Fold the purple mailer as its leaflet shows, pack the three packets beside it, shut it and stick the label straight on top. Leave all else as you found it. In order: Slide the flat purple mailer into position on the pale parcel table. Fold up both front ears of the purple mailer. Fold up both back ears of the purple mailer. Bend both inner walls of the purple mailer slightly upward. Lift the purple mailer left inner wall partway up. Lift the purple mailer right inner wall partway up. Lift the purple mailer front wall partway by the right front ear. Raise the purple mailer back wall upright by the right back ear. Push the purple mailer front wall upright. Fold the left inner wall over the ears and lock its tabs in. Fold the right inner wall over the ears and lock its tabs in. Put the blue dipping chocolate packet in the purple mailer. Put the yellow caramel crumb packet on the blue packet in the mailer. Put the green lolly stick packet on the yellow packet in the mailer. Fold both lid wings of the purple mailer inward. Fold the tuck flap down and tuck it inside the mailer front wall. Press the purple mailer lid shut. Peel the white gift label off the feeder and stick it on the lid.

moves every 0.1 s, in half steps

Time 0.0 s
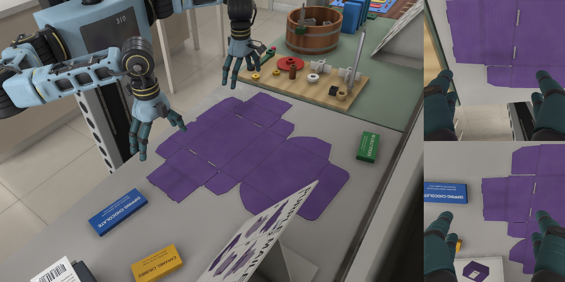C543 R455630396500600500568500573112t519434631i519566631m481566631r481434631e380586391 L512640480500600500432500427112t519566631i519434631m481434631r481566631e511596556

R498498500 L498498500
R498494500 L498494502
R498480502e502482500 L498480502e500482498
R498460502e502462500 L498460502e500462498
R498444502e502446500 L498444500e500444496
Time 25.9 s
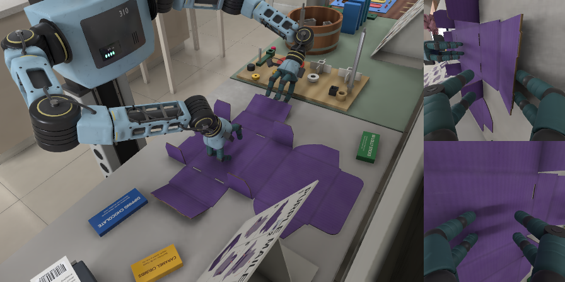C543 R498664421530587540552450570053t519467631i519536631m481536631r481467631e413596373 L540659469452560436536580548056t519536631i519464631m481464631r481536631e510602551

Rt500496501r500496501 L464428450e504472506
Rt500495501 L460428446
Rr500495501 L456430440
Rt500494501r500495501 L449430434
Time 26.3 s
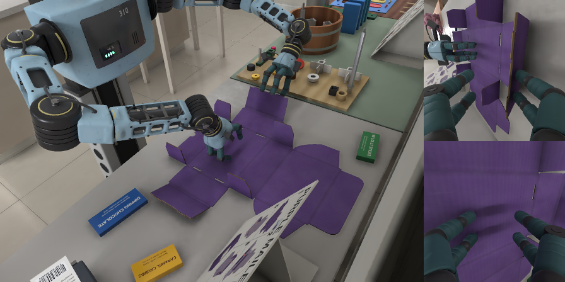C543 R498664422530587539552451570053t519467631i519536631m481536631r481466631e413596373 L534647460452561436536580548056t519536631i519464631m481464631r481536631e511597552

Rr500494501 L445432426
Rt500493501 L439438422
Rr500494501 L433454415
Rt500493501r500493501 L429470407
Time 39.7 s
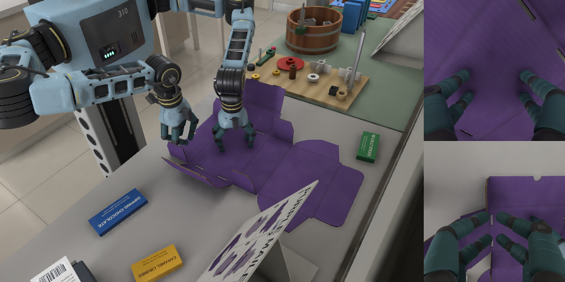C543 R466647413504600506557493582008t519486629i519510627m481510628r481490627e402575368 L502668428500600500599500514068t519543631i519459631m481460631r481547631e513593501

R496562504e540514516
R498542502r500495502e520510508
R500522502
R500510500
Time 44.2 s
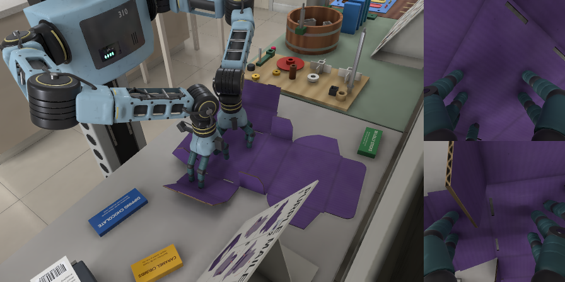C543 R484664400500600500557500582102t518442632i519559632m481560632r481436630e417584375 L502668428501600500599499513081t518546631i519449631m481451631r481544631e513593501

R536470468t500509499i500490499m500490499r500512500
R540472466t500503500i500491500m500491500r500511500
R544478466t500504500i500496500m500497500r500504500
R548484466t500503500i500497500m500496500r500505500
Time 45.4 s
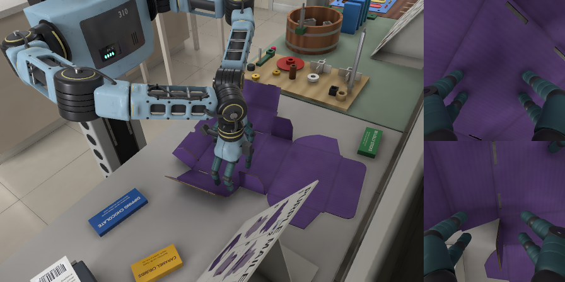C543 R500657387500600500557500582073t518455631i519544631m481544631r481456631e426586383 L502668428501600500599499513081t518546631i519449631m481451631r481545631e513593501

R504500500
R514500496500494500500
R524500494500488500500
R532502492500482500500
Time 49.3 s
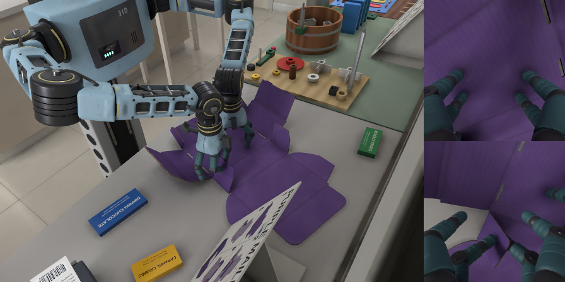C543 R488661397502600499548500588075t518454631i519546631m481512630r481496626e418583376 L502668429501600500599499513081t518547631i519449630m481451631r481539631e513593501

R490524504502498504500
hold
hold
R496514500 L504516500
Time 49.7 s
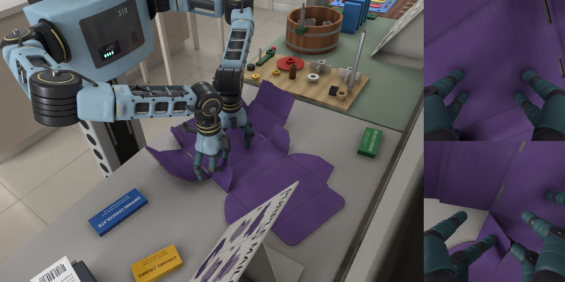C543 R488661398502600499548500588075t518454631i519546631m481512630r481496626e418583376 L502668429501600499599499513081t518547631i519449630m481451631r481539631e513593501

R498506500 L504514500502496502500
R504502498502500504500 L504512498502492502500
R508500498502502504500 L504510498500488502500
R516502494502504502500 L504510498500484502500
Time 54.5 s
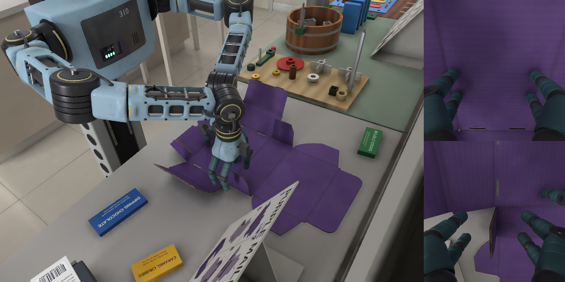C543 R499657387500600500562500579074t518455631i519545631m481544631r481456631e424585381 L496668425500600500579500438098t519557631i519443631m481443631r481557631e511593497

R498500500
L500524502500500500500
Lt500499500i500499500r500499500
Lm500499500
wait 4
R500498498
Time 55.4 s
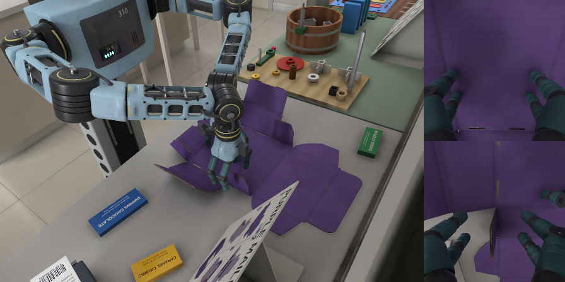C543 R498657388500600500562500579074t518455631i519545631m481544631r481455631e424585381 L497668424500600500579500438098t519557631i519442631m481442631r481557631e511593497

Li500501501r500500501
Lt499500501m500501501
hold
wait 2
Rt500499500i500501500m500496500r500504500
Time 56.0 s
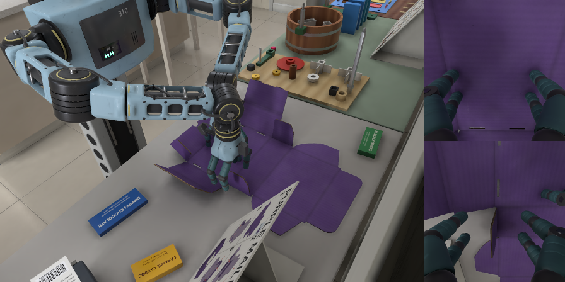C543 R498656387500600500562500579074t518455631i519545631m481544631r481455631e424585381 L496668424500600500579500438098t519557631i519443631m481443631r481557631e511593497

Rm500484500r500516500 Lt499500500i500501501
Rm500486500r500513501 Lr500501500
Rm500483498r500517498
Rm500483497r500517497
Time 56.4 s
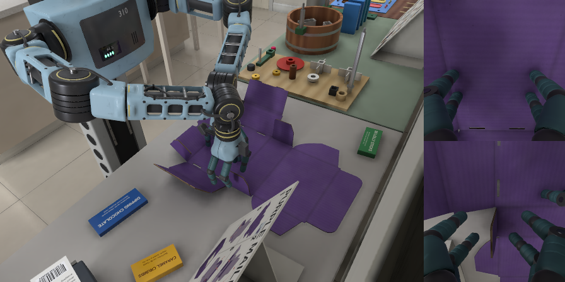C543 R498656387500600500562500579075t518454631i519546631m481527631r481471631e424585381 L496668424500600500579500438098t519557631i519443631m481443631r481557631e511593497

Rm500485497r500516497
Rm500487498r500513498
Rm500488498r500512498
Rm500489498r500511498
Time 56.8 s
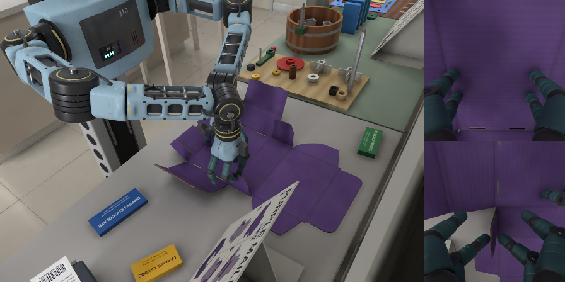C543 R498656387500600500562500579075t518454631i519546631m481511628r481488628e424585381 L496668424500600500579500438098t519557631i519443631m481443631r481557631e511593497

Rm500489497r500511497
Rm500489496r500511497
Rm500488496r500511496 Lt500501500
Rm500488495r500511496 Lm500501501
hold
R494498504502500498500m500489495r500512495
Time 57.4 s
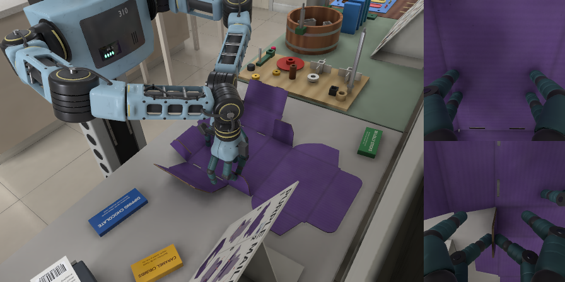C543 R498656387500600500562500579075t518454631i519546631m481506628r481492628e424585381 L496668424500600500579500438098t519557631i519443631m481443631r481557631e511593497

R482492514
R472488524504502496500 Lm500501500r500501499
R464488530506500496500
R460492534508500496500 Li500502500
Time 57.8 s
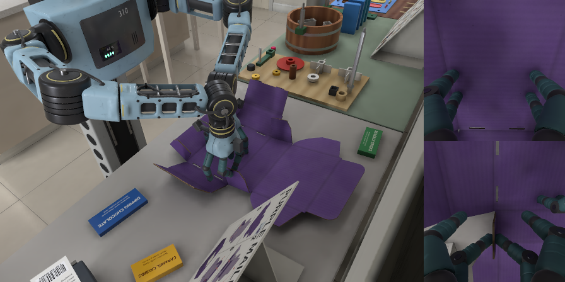C543 R495655390502600501562498578075t518454631i519546631m481507628r481492629e420584378 L496668424500600500579500438098t518557631i519442631m481442631r481557631e511593497

R460498536508500496500e466492474 Lr500501500
R466502532e476494482 Lt500501500
Re486494490 Li500503501m500503501
hold
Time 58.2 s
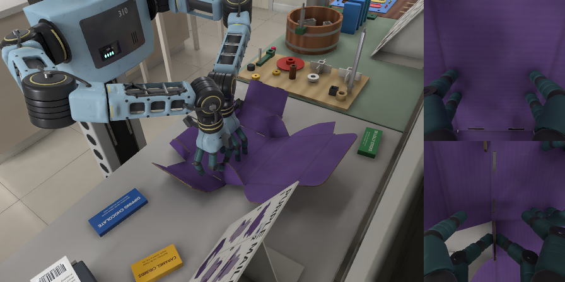C543 R490654395505600504562494578075t518454631i519546631m481507628r481492628e416582374 L496668425500600500578500437098t518556631i519442631m481442631r481557631e511593497

R496502506 Lr500502500
Lt501502500m500504501
hold
Li500504502
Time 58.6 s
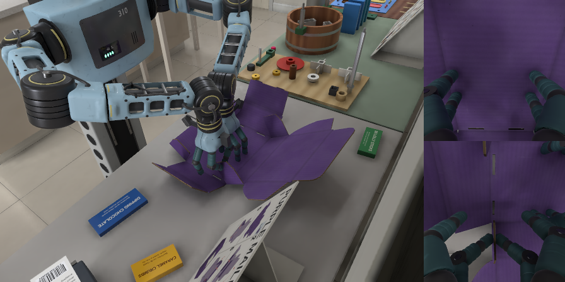C543 R490654395504600504562494578075t518454631i519546631m481507628r481492629e415582374 L496668425500600500578500437099t518557631i519442631m481442631r481557631e511593497

R494504504
R484506510504502500500 Lm500505502
R472510518
R466516524504502498500 Li500505502
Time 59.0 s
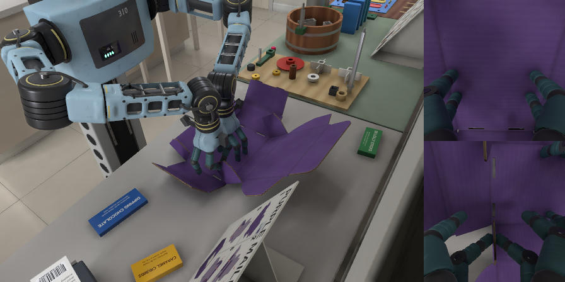C543 R488655396505600505563493578075t518454631i519546631m481507628r481492628e414582373 L496668424500600500578500437099t518557631i519442631m481442631r481557631e511593497

R464522526
R466528526504502500500 Li500505501
R468532524 Lm500505501r500503500
R472536524
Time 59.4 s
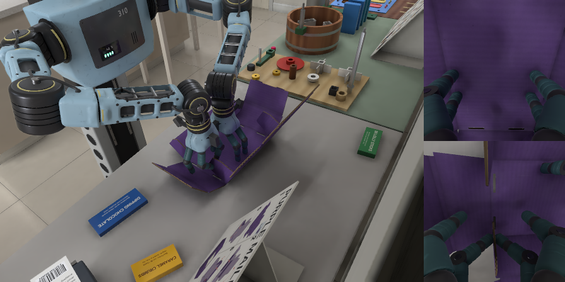C543 R483658400506600506563491577075t518454631i519546631m481507628r481492628e410583371 L496668425500600500578500437099t518557631i519442631m481442631r481557631e511593497

R476536520 Li500505501m500505501
R484528514
hold
hold
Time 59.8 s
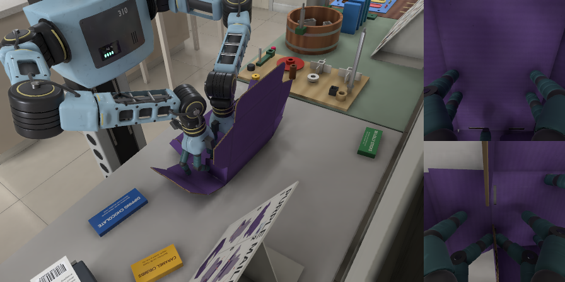C543 R480662402506600507563491577075t518454631i519546631m481507628r481492628e410585370 L496668425500600500578500437099t518557631i519443631m481443631r481557631e511593497

Lm500505501
hold
Lt501499500i500507501m500506501r500500499
L502512502t500495500r500496500
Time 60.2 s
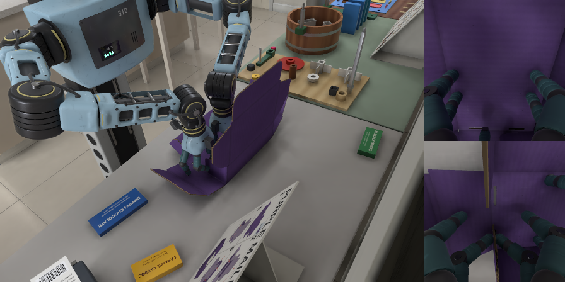C543 R480662403506600507563491577075t518454631i519546631m481507628r481492628e410585370 L496668425500600500578500437099t518557631i519442631m481442631r481557631e511593497

L502494502i500506500m500506500r500495500
L488462510498498498500t500494500r500494500
R498502502500500500500 L466426522496502494500t500493501i500507501m500506501r500494501
L434412541494504492500t500495500i500506500m500506500r500494500
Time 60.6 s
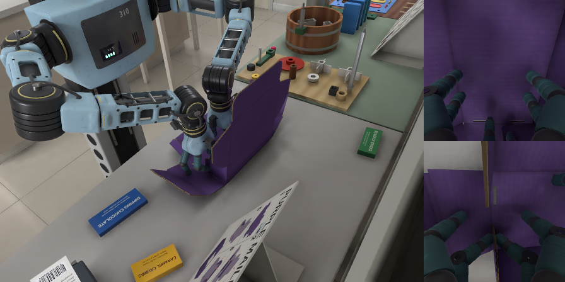C543 R480662402506600507563491577075t518454631i519546631m481507628r481493628e409585370 L494662426502600499578498437086t518551631i519449631m481448631r481552631e512591498

L408424555494504492500t500490501i500515501m500515501r500485501
L385452571494502492500t500499500i500501500m500501500r500499500e508466518
L367476581494500492500t500501500i500499500m500499500r500501500e504476508
L357490587494500492500e498486492
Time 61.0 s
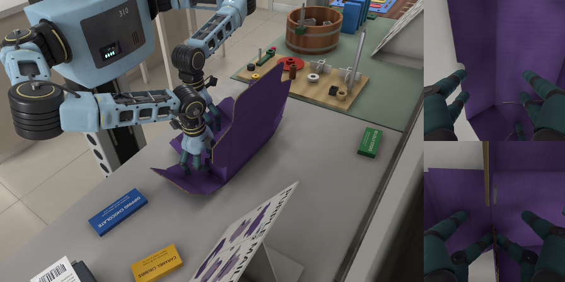C543 R480662403506600507563491577075t518454631i519546631m481507628r481493628e409585370 L476655436507600494577491436078t518548631i519453631m481453631r481547631e514585502

Re504498504 L357496587494500494500e490498474
L375504575496500494500e486502462
L400512559496500496500
L430538539
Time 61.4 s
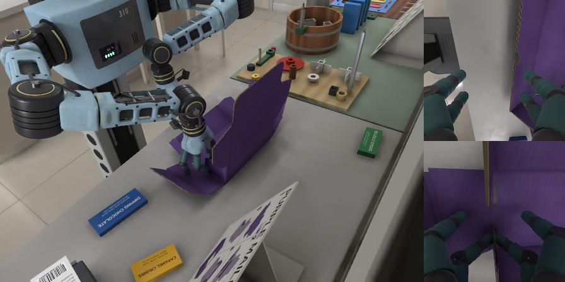C543 R480662403506600507563491577075t518454631i519546631m481507628r481493628e409584370 L457655447511599491576486437079t518548631i519452631m481452631r481548631e512584497

L452568524
L478564508
L502536494
L522500480500500500500
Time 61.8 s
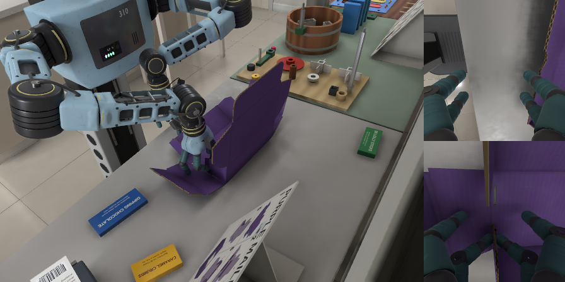C543 R480662403506600507563491577075t518454631i519546631m481507628r481493628e409584370 L454663449511599491576486437080t518548631i519452631m481452631r481548631e510590494

L536478472
L544470464
L546472462
L548476460
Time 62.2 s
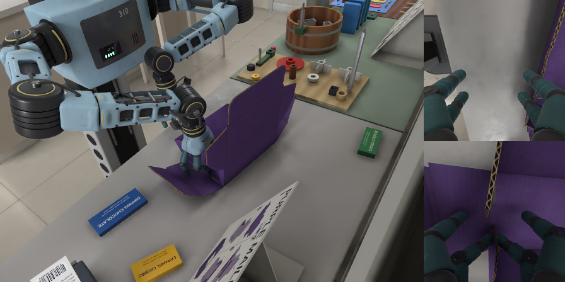C543 R480662402506600507563491577075t518454631i519546631m481507628r481492628e409584370 L460659443511599491576486437079t518548631i519452631m481452631r481544632e511587496

L548484462r500505499
L538490468r500507499
Lr500508499
L512500492r500508499
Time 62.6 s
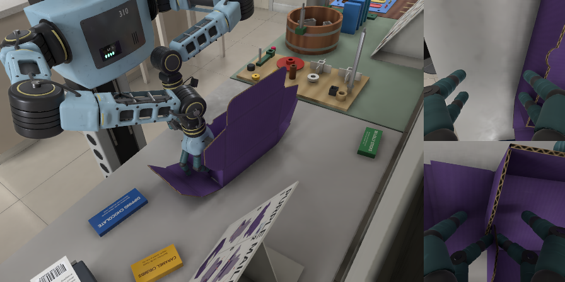C543 R480662402506600507564491577075t518454631i519546631m481507628r481492629e409584370 L466657439511599491576486437080t518548631i519452631m481452631r481547631e512586497

hold
Lr500506500
hold
hold
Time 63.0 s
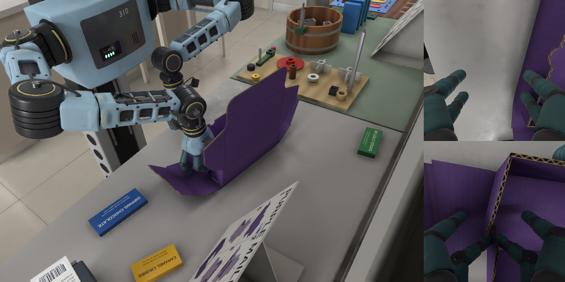C543 R480662402506600507564491577075t518454631i519546631m481507628r481492629e409584370 L466657438511599491576486437080t518548631i519452631m481452631r481549631e512586497

hold
Rt500514500i500486500
Rt500519500i500486501 Lr500503500
Ri500483499 L500500500
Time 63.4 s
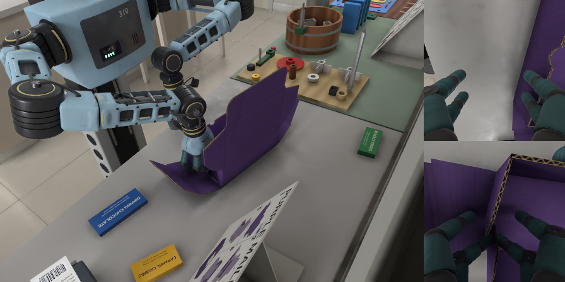C543 R480662402506600507564491577050t518469631i519535631m481507628r481492629e409584370 L466657438511599491576486437080t518548631i519452631m481452631r481550631e512586497

Ri500483498 Lr500502500
Rt500502500i500484498
Ri500486498 Lr500501499
Ri500487498
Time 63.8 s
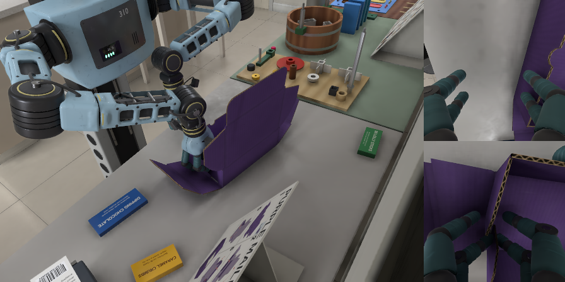C543 R480663402506600507564491577028t518473631i519517629m481507628r481492629e409584370 L466657438511599491576486437080t518548631i519452631m481452631r481549631e512586497

Ri500488497
hold
hold
R498506502
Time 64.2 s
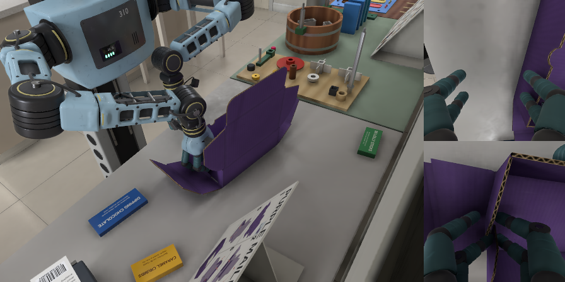C543 R480663402506600507564491577019t518473631i519508627m481507628r481492629e409584370 L466657438511599491576486437080t518548631i519452631m481452631r481548631e512586497

R498510502
R498514502
R500516502 Lr500502500
hold
